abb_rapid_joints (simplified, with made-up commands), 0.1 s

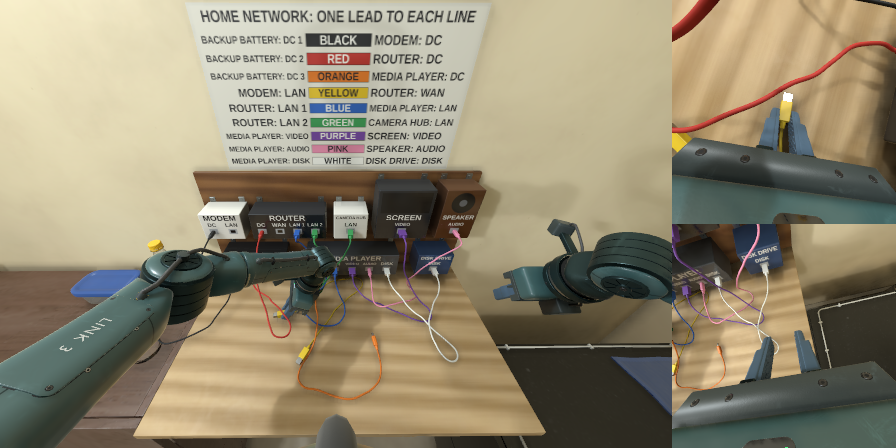R joints 109 86 -115 131 64 -64 50, 422 -342 217, 50 0 -86, 0 -100 0, 30. L joints 74 3 -110 50 75 -90 150, 524 140 15, -6 50 -86, 99 11 0, 14. Torso joints 494. Base. Head 0 34. Camera 118 0 591, 83 0 -56, 0 -100 0
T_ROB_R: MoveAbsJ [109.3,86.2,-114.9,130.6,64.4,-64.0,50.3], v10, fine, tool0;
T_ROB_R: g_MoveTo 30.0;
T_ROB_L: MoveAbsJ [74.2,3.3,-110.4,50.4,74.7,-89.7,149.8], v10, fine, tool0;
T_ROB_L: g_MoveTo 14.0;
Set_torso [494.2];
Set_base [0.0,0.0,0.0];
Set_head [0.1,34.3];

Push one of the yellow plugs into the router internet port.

T_ROB_L: MoveAbsJ [74.0,3.4,-110.3,50.4,74.9,-89.6,149.6], v20, fine, tool0;
T_ROB_L: g_MoveTo 0.0;
